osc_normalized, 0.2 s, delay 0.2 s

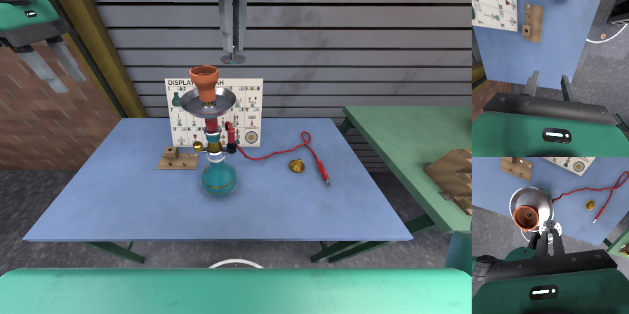R 480 7 467, -1 0 -100, 50 -86 0, 11. L 479 360 400, 0 -1 -100, -100 1 0, 46. Base. Head 0 48. Camera 133 2 542, 67 0 -75, 0 -100 0

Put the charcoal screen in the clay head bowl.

[-0.005, 0.008, -0.003, 0.000, 0.000, 0.000, 1.00, 0.000, 0.000, 0.000, 0.000, 0.000, 0.000, 0.16, 0.000, 0.000, 0.000, 0.000, 0.000]
